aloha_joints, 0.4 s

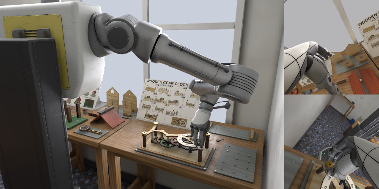R joints 11 67 -34 105 90 -100 -130, 357 -474 107, 0 0 -100, -94 34 0, 15, tips 16 34 134, 26 66 136, 6 64 136, -11 47 60. L joints 80 66 -88 123 47 -65 88, 649 201 370, 0 0 -100, -100 0 0, 104, tips 9 10 133, 25 -112 135, 6 -113 135, -11 -113 131. Torso joints 911. Base. Camera -565 -525 607, 90 32 -29, 33 -94 -2
[1.388, 1.157, -1.542, 2.142, 0.812, -1.142, 1.530, 1.00, 0.009, 0.010, 0.133, 0.025, -0.112, 0.135, 0.006, -0.113, 0.135, -0.011, -0.113, 0.131, 0.198, 1.170, -0.594, 1.839, 1.572, -1.743, -2.268, 0.14, 0.016, 0.034, 0.134, 0.026, 0.066, 0.136, 0.006, 0.064, 0.136, -0.011, 0.047, 0.060, 0.911, 0.000, 0.000, 0.000]

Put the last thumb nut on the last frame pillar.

[1.388, 1.157, -1.542, 2.142, 0.812, -1.142, 1.530, 1.00, 0.009, 0.010, 0.133, 0.025, -0.112, 0.135, 0.006, -0.113, 0.135, -0.011, -0.113, 0.131, 0.195, 1.165, -0.597, 1.837, 1.567, -1.739, -2.267, 0.00, 0.018, 0.051, 0.129, 0.023, 0.053, 0.132, 0.007, 0.058, 0.132, -0.011, 0.046, 0.060, 0.911, 0.000, 0.000, -0.001]
